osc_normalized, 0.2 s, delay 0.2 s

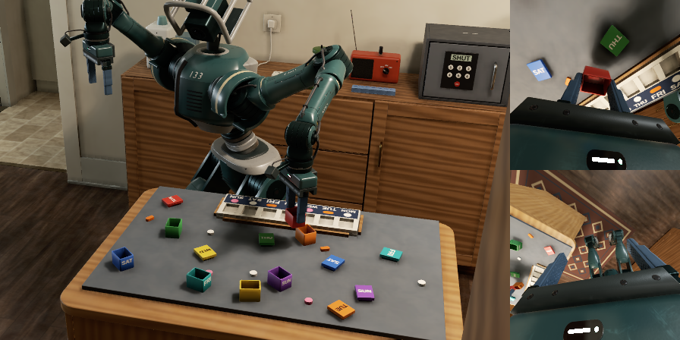R 415 31 296, 0 0 -100, 0 -100 0, 110. L 157 639 97, 1 1 -100, -15 -99 -1, 45. Base. Camera 1060 1808 905, -50 -75 -43, -84 54 3

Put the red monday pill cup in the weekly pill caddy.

[0.000, 0.000, 0.000, 0.000, 0.000, 0.000, -1.00, -0.319, 0.027, -0.052, 0.002, 0.010, -0.312, 0.24, 0.000, 0.000, 0.000]
